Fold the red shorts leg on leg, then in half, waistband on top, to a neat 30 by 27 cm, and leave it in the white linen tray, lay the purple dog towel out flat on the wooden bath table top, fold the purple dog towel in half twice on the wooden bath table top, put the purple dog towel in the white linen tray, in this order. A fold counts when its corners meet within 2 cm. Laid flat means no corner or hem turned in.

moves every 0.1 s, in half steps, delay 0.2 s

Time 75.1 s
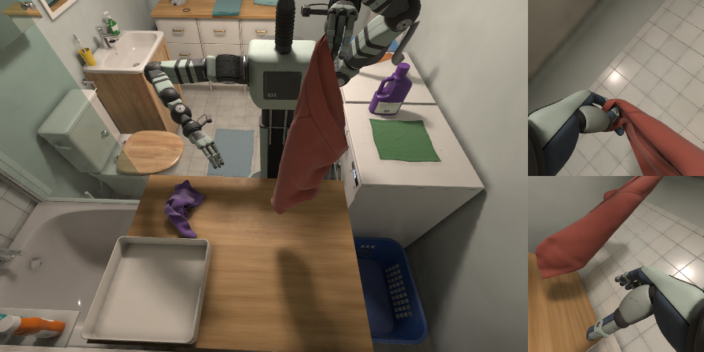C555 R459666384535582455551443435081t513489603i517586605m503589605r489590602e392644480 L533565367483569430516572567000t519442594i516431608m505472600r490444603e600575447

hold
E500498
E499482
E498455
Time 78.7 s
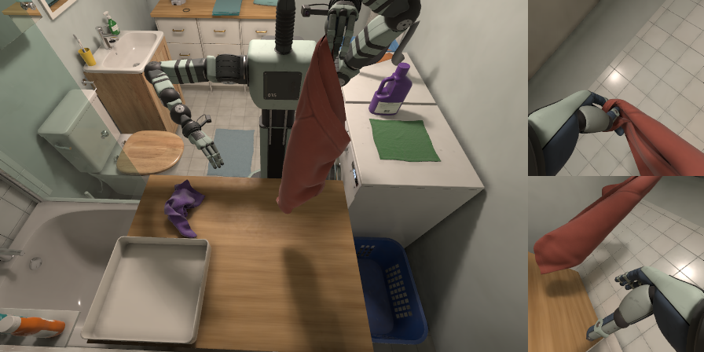C555 R459666384535583456551443435081t513489603i517586605m503589605r489590602e392644480 L533565367483569430516572567000t519442594i516431608m505472600r490444603e600575447

hold
hold
hold
hold
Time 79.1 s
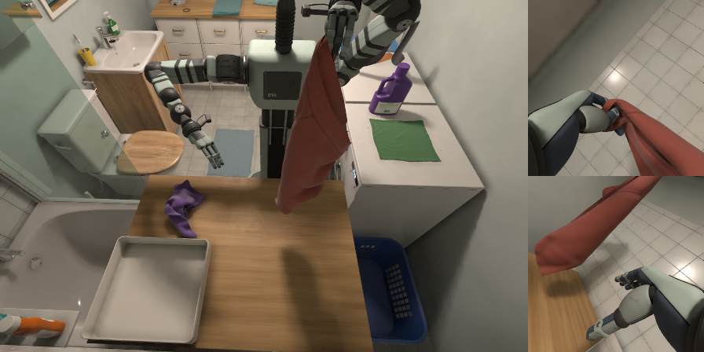C555 R459666384535583456551444435081t513489603i517586605m503589605r489590602e392644480 L533565367483569430516572567000t519442594i516431608m505472600r490444603e600575447

hold
hold
hold
hold
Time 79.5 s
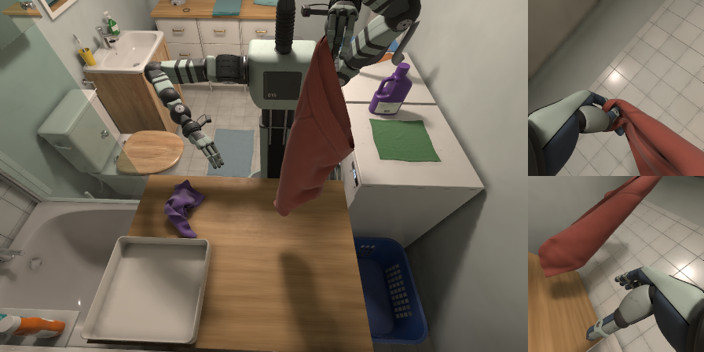C555 R459666384535583456551444435081t513489603i517586605m503589605r489590602e392644480 L533565367483569430516572567000t519442594i516431608m505472600r490444603e600575447

hold
hold
hold
hold
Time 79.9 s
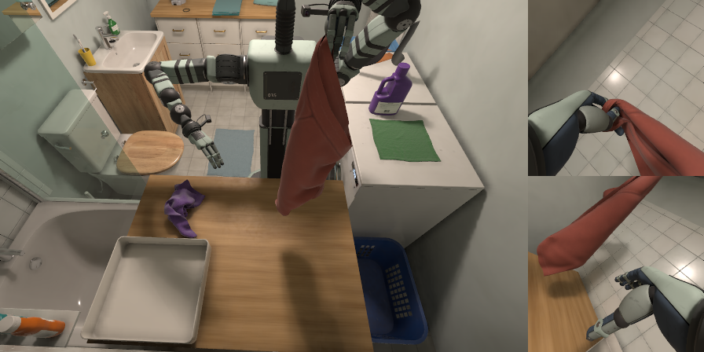C555 R459666384535583456551444435081t513489603i517586605m503589605r489590602e392644480 L533565367483569430516572567000t519442594i516431608m505472600r490444603e600575447

hold
hold
hold
hold
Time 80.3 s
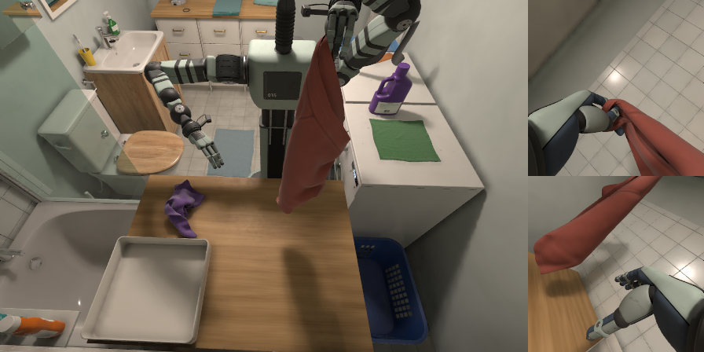C555 R459666384535583456551443435081t513489603i517586605m503589605r489590602e392644480 L533565367483569430516572567000t519442594i516431608m505472600r490444603e600575447

hold
hold
hold
hold
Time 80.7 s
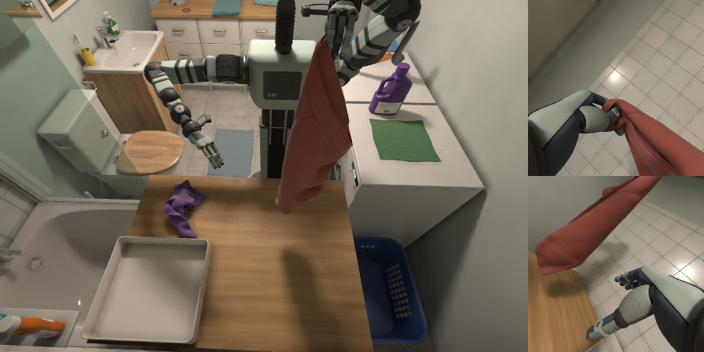C555 R459666384535583456551444435081t513489603i517586605m503589605r489590602e392644480 L533565367483569430516572567000t519442594i516431608m505472600r490444603e600575447

hold
hold
hold
hold
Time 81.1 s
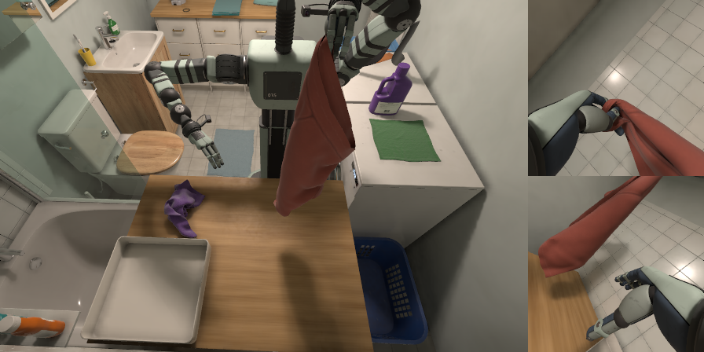C555 R459666384535583456551444435081t513489603i517586605m503589605r489590602e392644480 L533565367483569430516572567000t519442594i516431608m505472600r490444603e600575447

hold
hold
hold
hold
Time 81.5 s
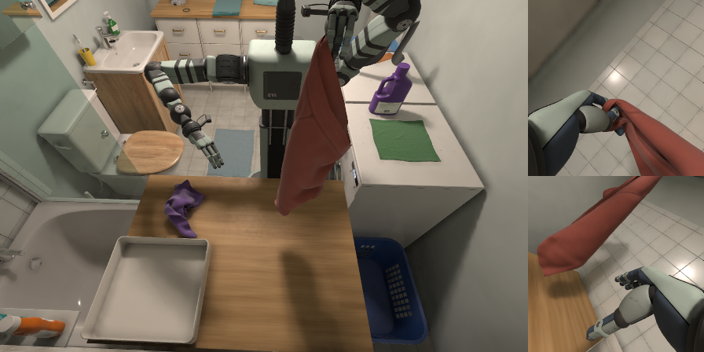C555 R459666384535583456551444435081t513489603i517586605m503589605r489590602e392644480 L533565367483569430516572567000t519442594i516431608m505472600r490444603e600575447

hold
hold
hold
hold
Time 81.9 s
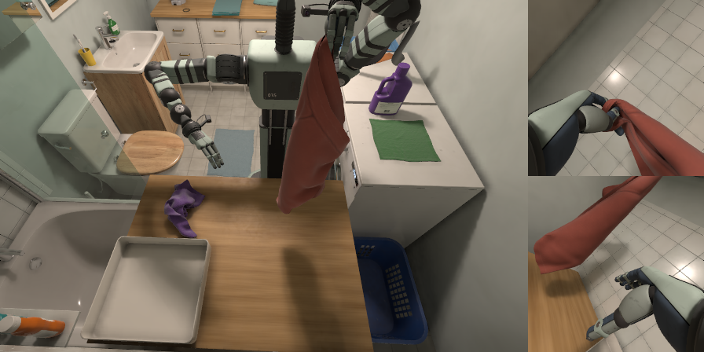C555 R459666384535583456551443435081t513489603i517586605m503589605r489590602e392644480 L533565367483569430516572567000t519442594i516431608m505472600r490444603e600575447

hold
hold
hold
hold
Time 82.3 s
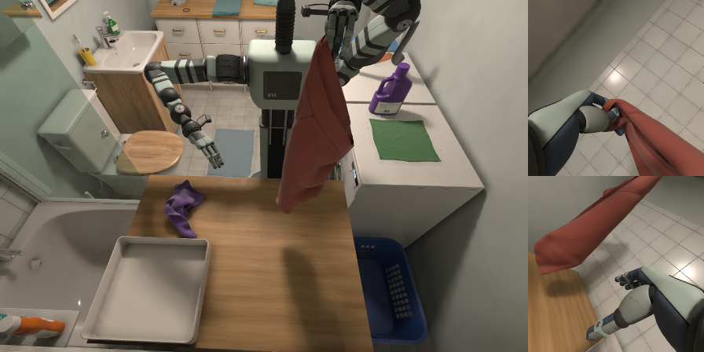C555 R459666384535583456551444435081t513489603i517586605m503589605r489590602e392644480 L533565367483569430516572567000t519442594i516431608m505472600r490444603e600575447

hold
hold
hold
hold
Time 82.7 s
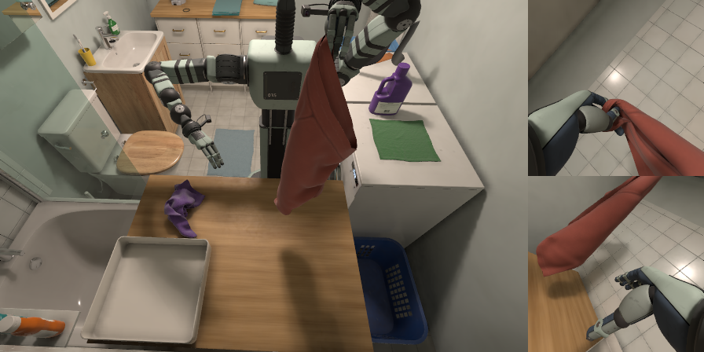C555 R459666384535583456551444435081t513489603i517586605m503589605r489590602e392644480 L533565367483569430516572567000t519442594i516431608m505472600r490444603e600575447

hold
hold
hold
hold
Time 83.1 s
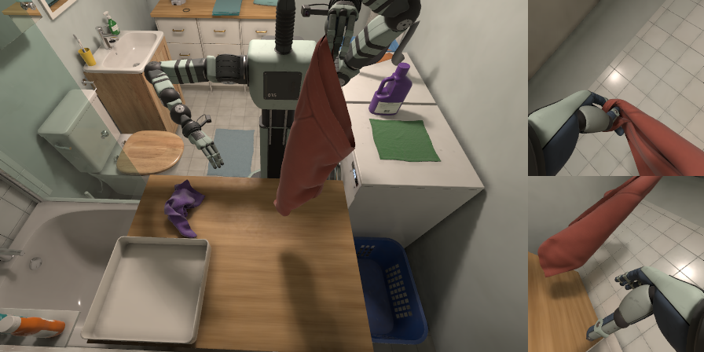C555 R459666384535583456551444435081t513489603i517586605m503589605r489590602e392644480 L533565367483569430516572567000t519442594i516431608m505472600r490444603e600575447

hold
hold
hold
hold
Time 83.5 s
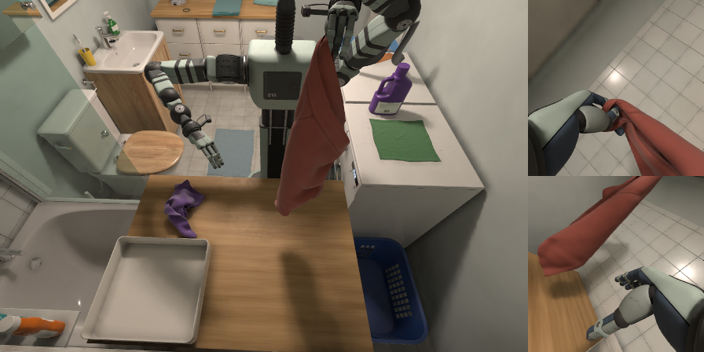C555 R459666384535583456551444435081t513489603i517586605m503589605r489590602e392644480 L533565367483569430516572567000t519442594i516431608m505472600r490444603e600575447

hold
hold
hold
hold
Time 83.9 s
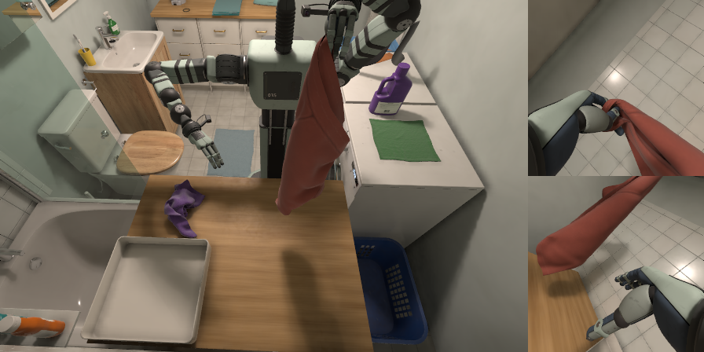C555 R459666384535583456551443435081t513489603i517586605m503589605r489590602e392644480 L533565367483569430516572567000t519442594i516431608m505472600r490444603e600575447

hold
hold
hold
hold
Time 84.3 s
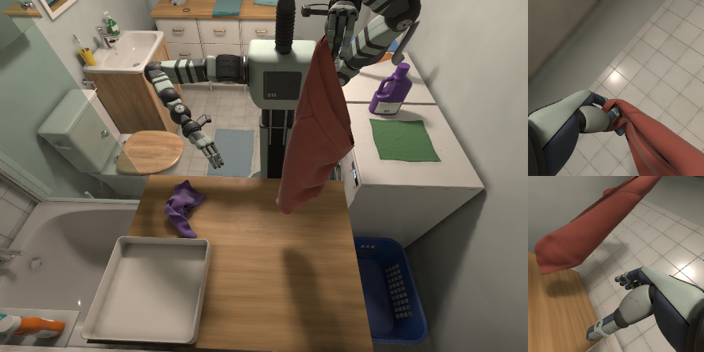C555 R459666384535583456551444435081t513489603i517586605m503589605r489590602e392644480 L533565367483569430516572567000t519442594i516431608m505472600r490444603e600575447

hold
hold
hold
hold
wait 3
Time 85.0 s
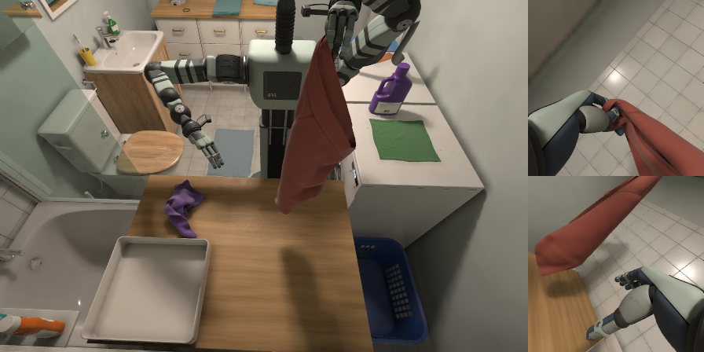C555 R459666384535583456551443435081t513489603i517586605m503589605r489590602e392644480 L533565367483569430516572567000t519442594i516431608m505472600r490444603e600575447

hold
hold
hold
hold
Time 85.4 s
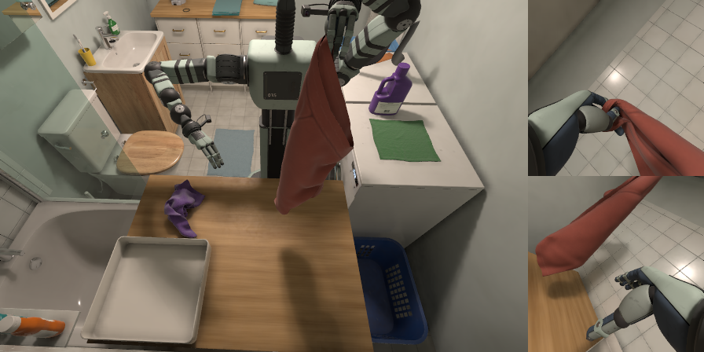C555 R459666384535583456551443435081t513489603i517586605m503589605r489590602e392644480 L533565367483569430516572567000t519442594i516431608m505472600r490444603e600575447

hold
hold
hold
hold
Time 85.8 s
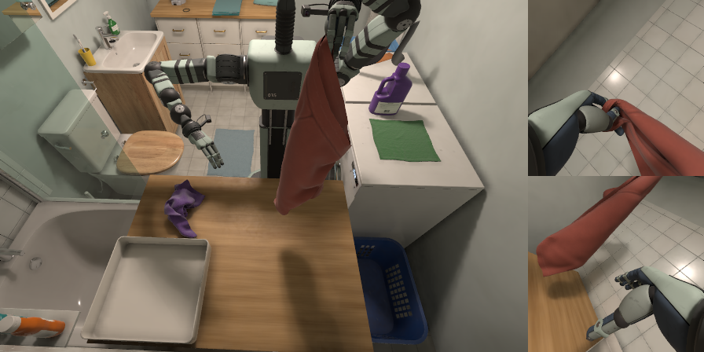C555 R459666384535583456551444435081t513489603i517586605m503589605r489590602e392644480 L533565367483569430516572567000t519442594i516431608m505472600r490444603e600575447

hold
hold
hold
hold
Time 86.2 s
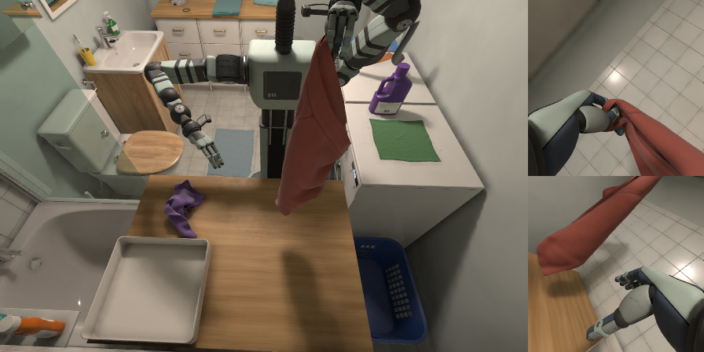C555 R459666384535583456551444435081t513489603i517586605m503589605r489590602e392644480 L533565367483569430516572567000t519442594i516431608m505472600r490444603e600575447

hold
hold
hold
hold
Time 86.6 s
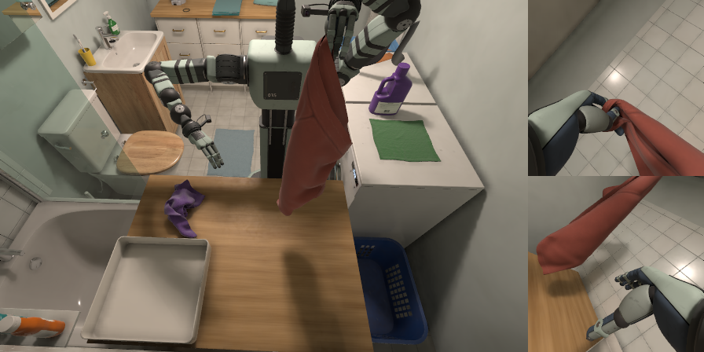C555 R459666384535583456551444435081t513489603i517586605m503589605r489590602e392644480 L533565367483569430516572567000t519442594i516431608m505472600r490444603e600575447

hold
hold
hold
hold
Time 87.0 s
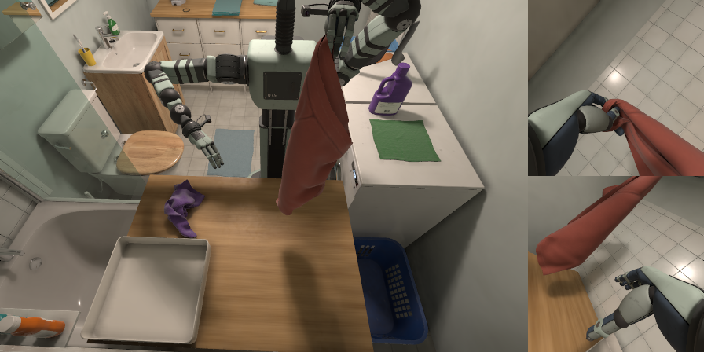C555 R459666384535583456551443435081t513489603i517586605m503589605r489590602e392644480 L533565367483569430516572567000t519442594i516431608m505472600r490444603e600575447

hold
hold
hold
L502498502500500496500
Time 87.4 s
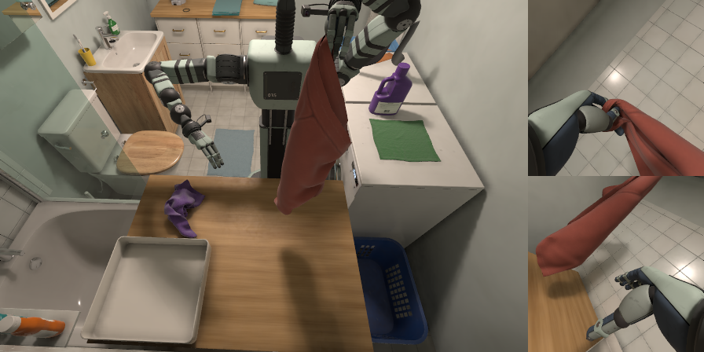C555 R459666384535583456551444435081t513489603i517586605m503589605r489590602e392644480 L533565367483569430516572567000t519442594i516431608m505472600r490444603e600575447

L500498500500502492500
L498498498500502490500
L498500496499504486500
L496500494499504482500
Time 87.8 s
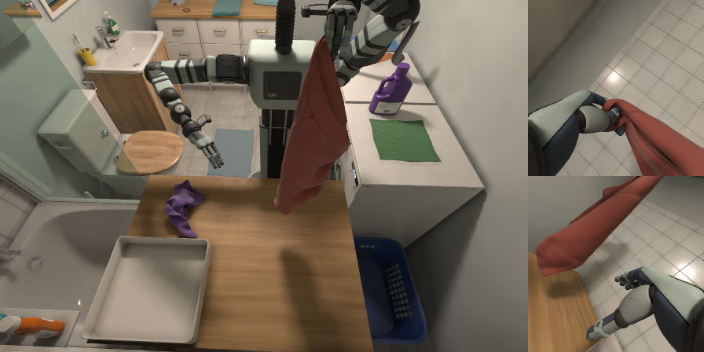C555 R459666384535583456551444435081t513489603i517586605m503589605r489590602e392644480 L532566366486570430521571567000t519442594i516431608m505472600r490444603e598575447

L496500492499504478500
L494500494499504478500
L494500494499504478500m500502498
L494500494499506478500
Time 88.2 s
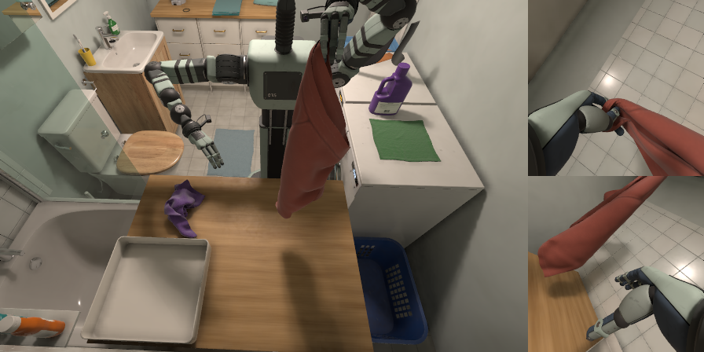C555 R459666384535583456551444435081t513489603i517586605m503589605r489590602e392644480 L531566364494572430532567567000t519442594i516431608m505472600r490444603e596574447

L496500494499506478500
L496500492501504478500
L494500492501504480500
L494500494499504480500
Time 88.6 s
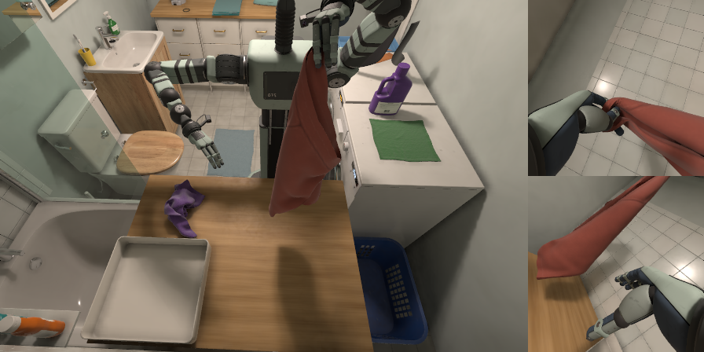C555 R459666384535583456551444435081t513489603i517586605m503589605r489590602e392644480 L529567362505572431547559565000t520442594i516431608m505472599r490444603e590572446

L494502494499504478500
L494502494499504478500
L496500492499504478500
L496500492499506478500
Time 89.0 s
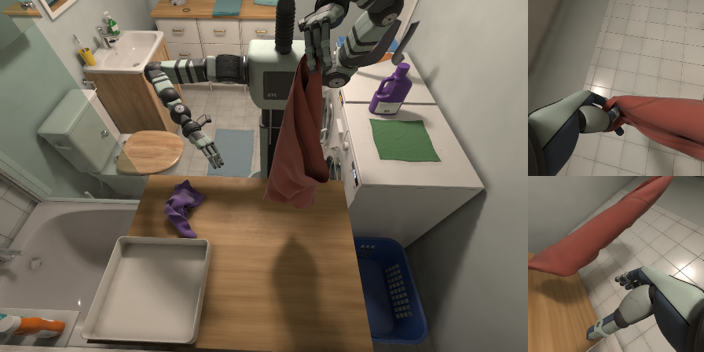C555 R459666384535583456551443435081t513489603i517586605m503589605r489590602e392644480 L528568359515570431559550564000t520442594i516431608m505472599r490444603e585571446

L496502492501506480500
L496502494501504480500
L494502494499504478500
L494500494499504478500
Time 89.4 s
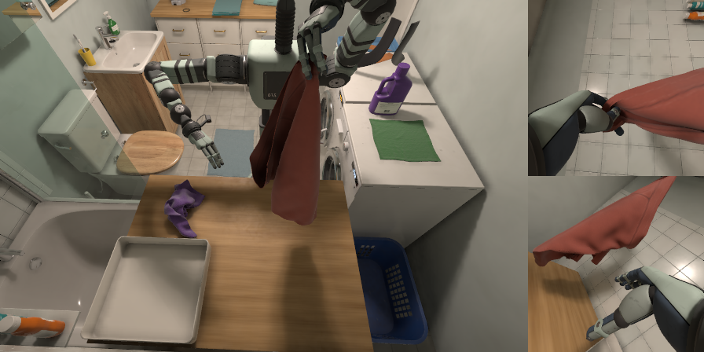C555 R459666384535583456551444435081t513489603i517586605m503589605r489590602e392644480 L526568357524568430569539561000t520442594i516431608m505472599r490444603e579571446

L496502492499504480500
L496502492499504480500
L496504492501504478500
L496502494501504478500
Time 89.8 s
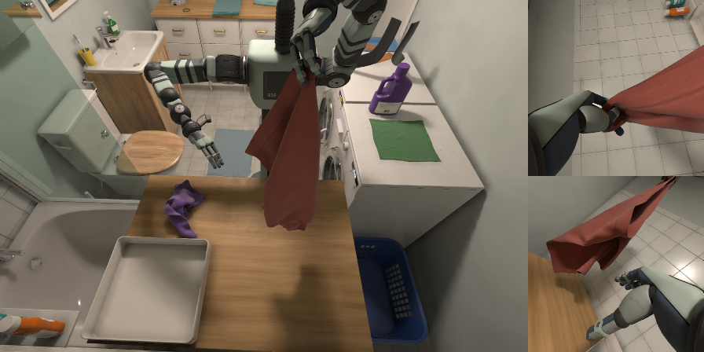C555 R459666384535583456551443435081t513489603i517586605m503589605r489590602e392644480 L525569354533563429576527559000t520441594i516431608m505472599r490444603e573571446

L494502494499506478500
L494502494499506478500
L496502494499504480500
L498502494501504482500
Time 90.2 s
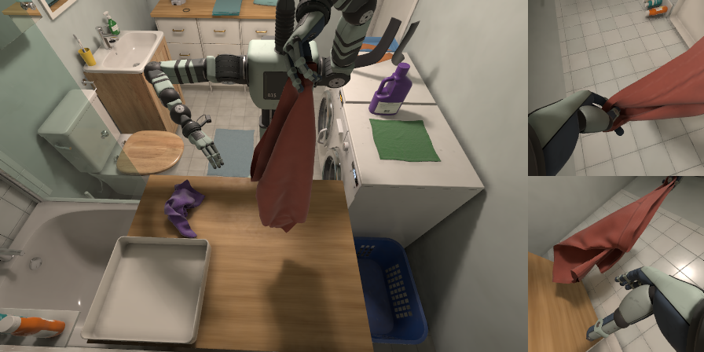C555 R459666384535583456551444435081t513489603i517586605m503589605r489590602e392644480 L523569352539557428581515556000t520441594i516431608m505472599r490444603e567571445

L498502494501504484500
L498502498499502488500
L500500500498500492500
L504498502500500496500
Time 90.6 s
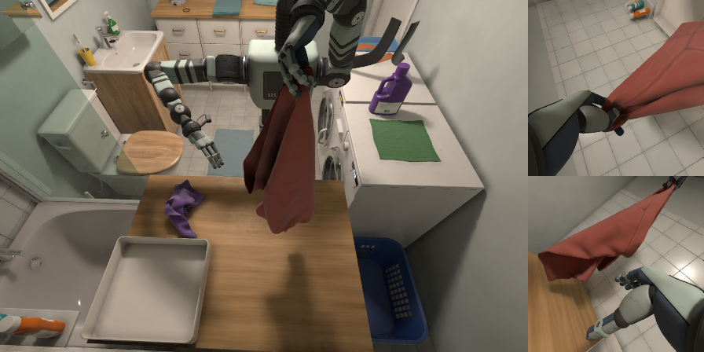C555 R459666384535583456551444435081t513489603i517586605m503589605r489590602e392644480 L522570350545552427584502554000t520441594i516431608m505472599r490444603e560572445

hold
hold
hold
hold
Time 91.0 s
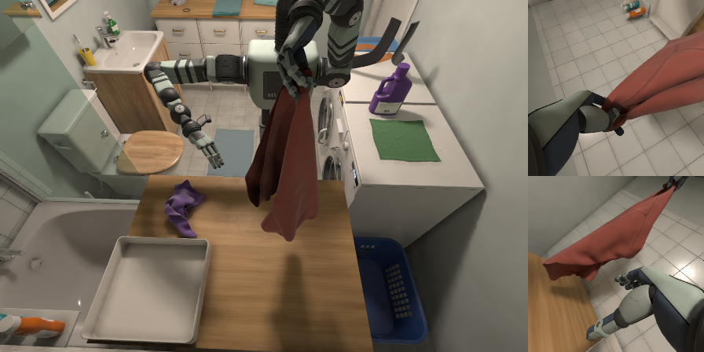C555 R459666384535583456551444435081t513489603i517586605m503589605r489590602e392644480 L522570350546551427584500554000t520441594i516431608m505472599r490444603e559572445

hold
L504498506
hold
hold
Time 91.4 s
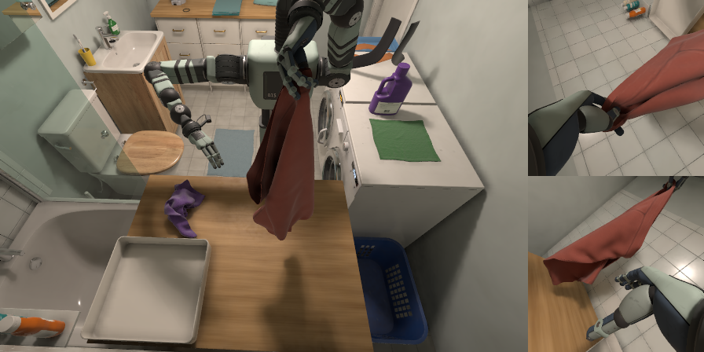C555 R459666384535583456551444435081t513489603i517586605m503589605r489590602e392644480 L522570350546551427584500554000t520441594i516431608m505472599r490444603e559572445

hold
L504498504
hold
hold
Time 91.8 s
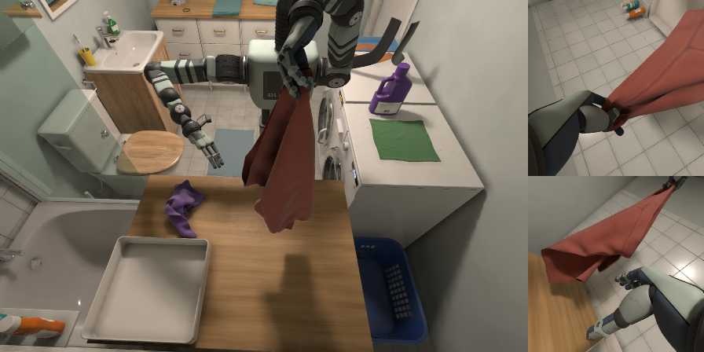C555 R459666384535583456551443435081t513489603i517586605m503589605r489590602e392644480 L522570350546551427584500554000t520441594i516431608m505472599r490444603e559572445

hold
hold
hold
hold
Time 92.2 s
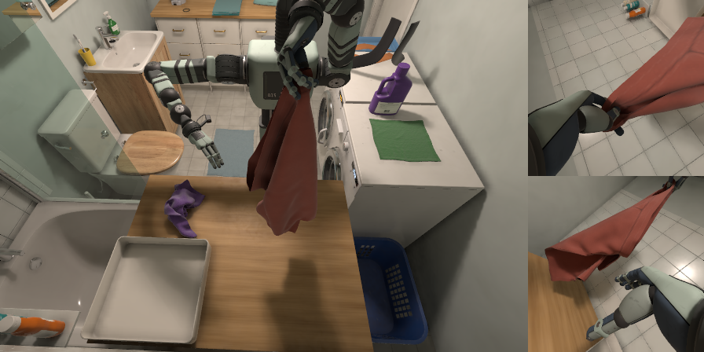C555 R459666384535583456551444435081t513489603i517586605m503589605r489590602e392644480 L522570350546551427584500554000t520441594i516431608m505472599r490444603e559572445

hold
hold
hold
hold
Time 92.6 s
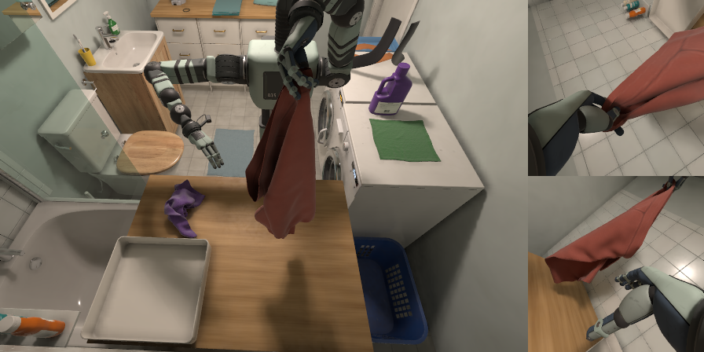C555 R459666384535583456551444435081t513489603i517586605m503589605r489590602e392644480 L522570350546551427584500554000t520441594i516431608m505472599r490444603e559572445

hold
hold
hold
hold
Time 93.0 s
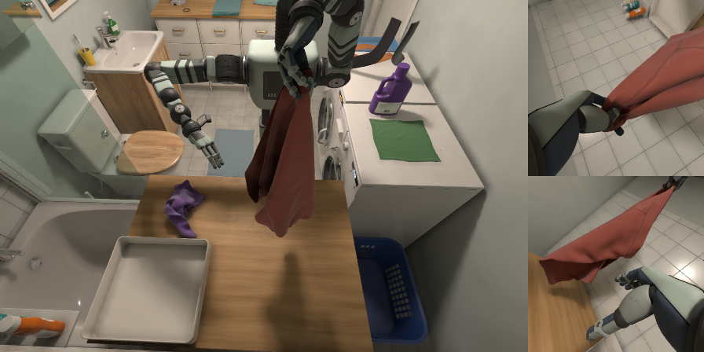C555 R459666384535583456551443435081t513489603i517586605m503589605r489590602e392644480 L522570350546551427584500554000t520441594i516431608m505472599r490444603e559572445

hold
hold
hold
hold
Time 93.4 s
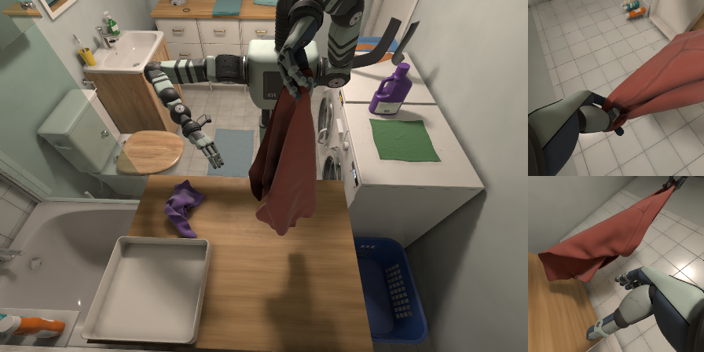C555 R459666384535583456551443435081t513489603i517586605m503589605r489590602e392644480 L522570350546551427584500554000t520441594i516431608m505472599r490444603e559572445

hold
hold
hold
hold
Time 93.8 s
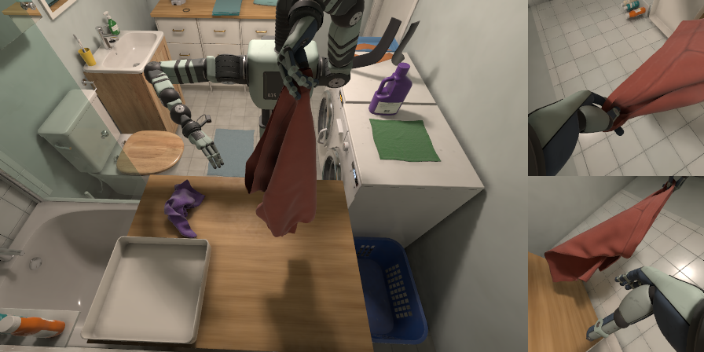C555 R459666384535583456551444435081t513489603i517586605m503589605r489590602e392644480 L522570350546551427584500554000t520441594i516431608m505472599r490444603e559572445

hold
hold
hold
hold
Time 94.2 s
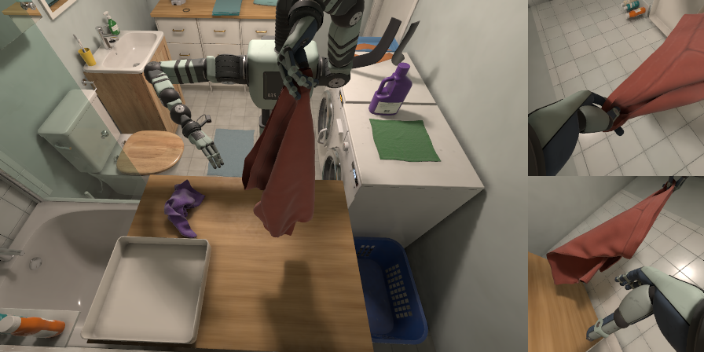C555 R459666384535583456551444435081t513489603i517586605m503589605r489590602e392644480 L522570350546551427584500554000t520441594i516431608m505472599r490444603e559572445

hold
hold
hold
hold
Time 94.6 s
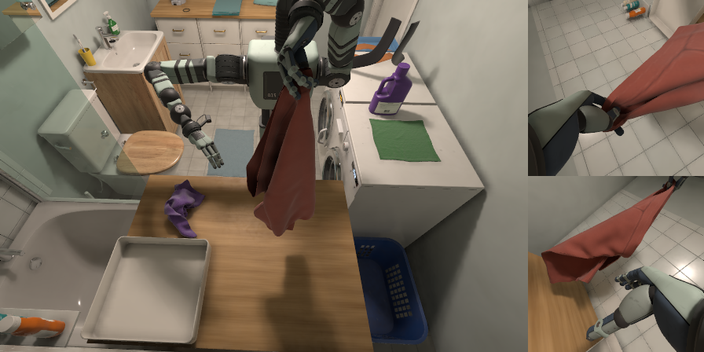C555 R459666384535583456551444435081t513489603i517586605m503589605r489590602e392644480 L522570350546551427584500554000t520441594i516431608m505472599r490444603e559572445

hold
hold
hold
hold
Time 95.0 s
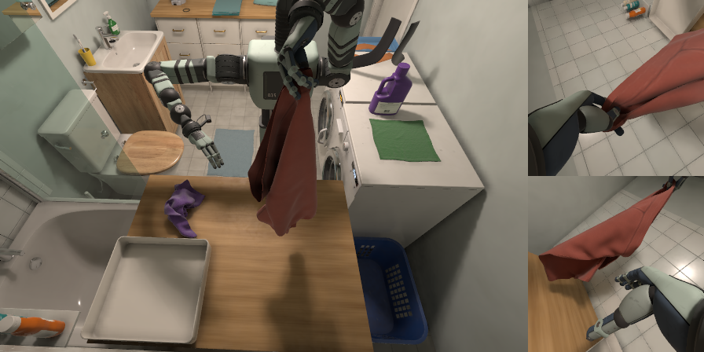C555 R459666384535583456551444435081t513489603i517586605m503589605r489590602e392644480 L522570350546551427584500554000t520441594i516431608m505472599r490444603e559572445

hold
hold
hold
hold
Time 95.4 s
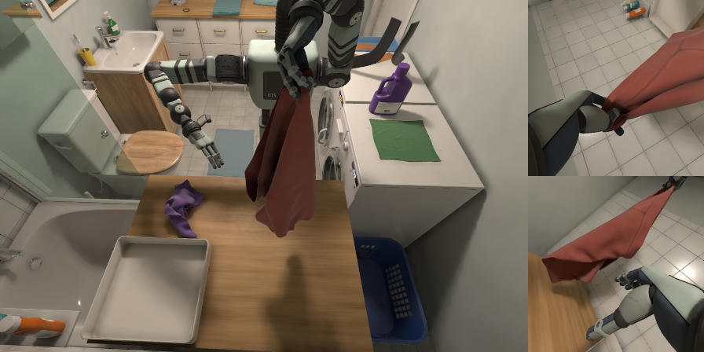C555 R459666384535583456551444435081t513489603i517586605m503589605r489590602e392644480 L522570350546551427584500554000t520441594i516431608m505472599r490444603e559572445

hold
hold
hold
hold
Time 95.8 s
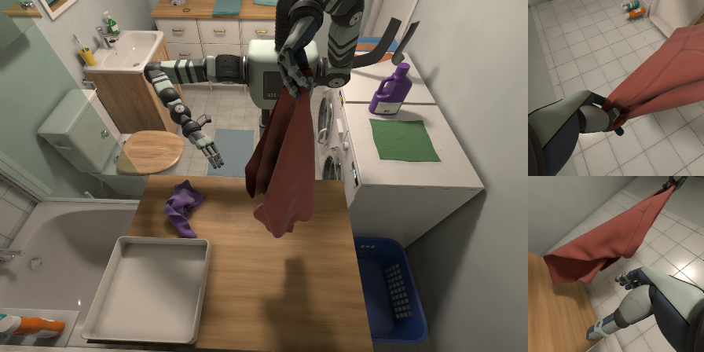C555 R459666384535583456551443435081t513489603i517586605m503589605r489590602e392644480 L522570350546551427584500554000t520441594i516431608m505472599r490444603e559572445

hold
hold
hold
hold
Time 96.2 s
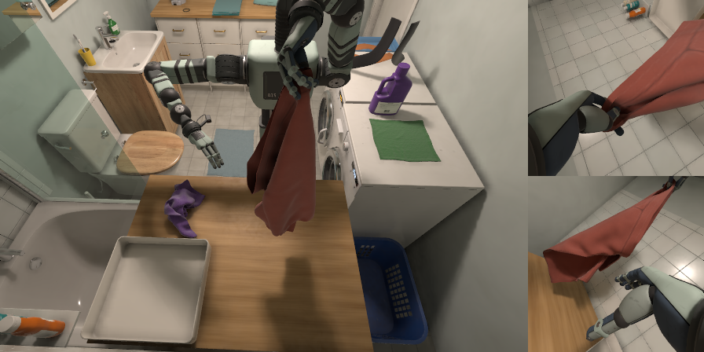C555 R459666384535583456551444435081t513489603i517586605m503589605r489590602e392644480 L522570350546551427584500554000t520441594i516431608m505472599r490444603e559572445

hold
hold
hold
hold
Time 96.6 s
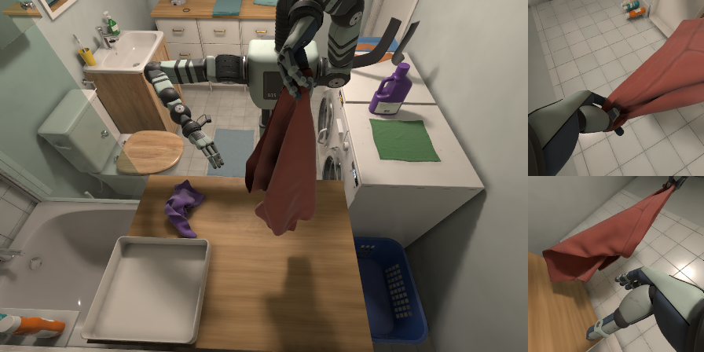C555 R459666384535583456551444435081t513489603i517586605m503589605r489590602e392644480 L522570350546551427584500554000t520441594i516431608m505472599r490444603e559572445

hold
hold
hold
hold
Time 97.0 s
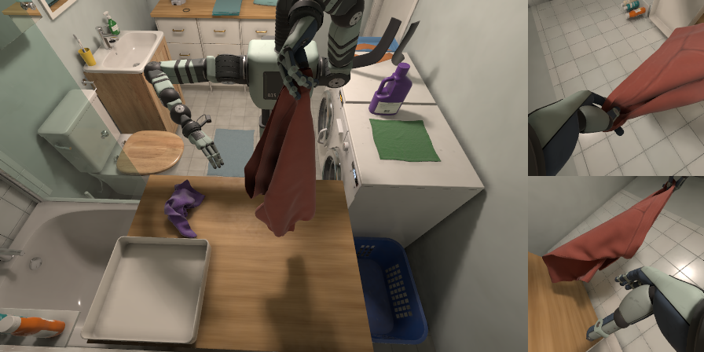C555 R459666384535583456551444435081t513489603i517586605m503589605r489590602e392644480 L522570350546551427584500554000t520441594i516431608m505472599r490444603e559572445

hold
hold
hold
hold
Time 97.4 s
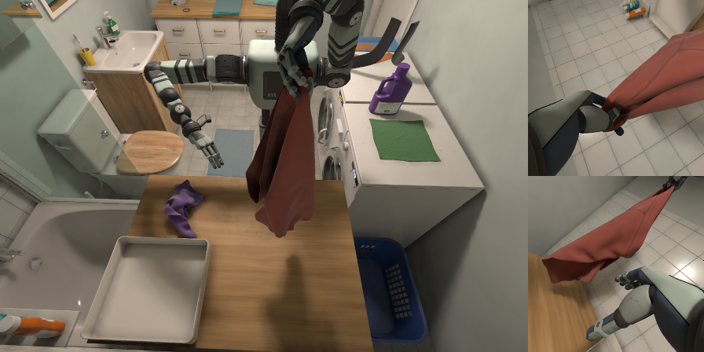C555 R459666384535583456551444435081t513489603i517586605m503589605r489590602e392644480 L522570350546551427584500554000t520441594i516431608m505472599r490444603e559572445

hold
hold
hold
hold
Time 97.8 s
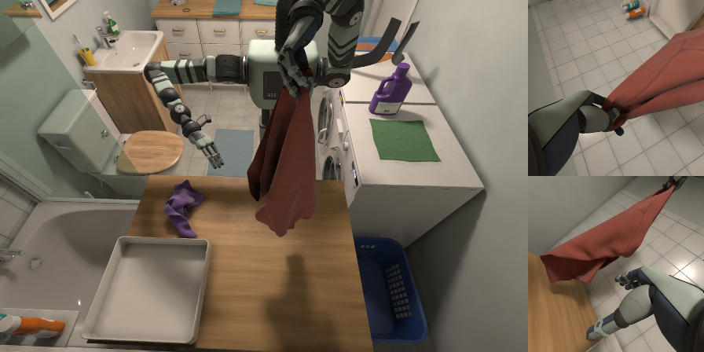C555 R459666384535583456551443435081t513489603i517586605m503589605r489590602e392644480 L522570350546551427584500554000t520441594i516431608m505472599r490444603e559572445

hold
hold
hold
hold
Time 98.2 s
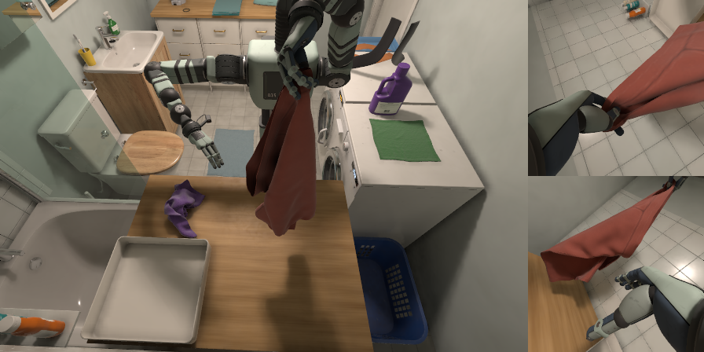C555 R459666384535583456551444435081t513489603i517586605m503589605r489590602e392644480 L522570350546551427584500554000t520441594i516431608m505472599r490444603e559572445

hold
hold
hold
hold
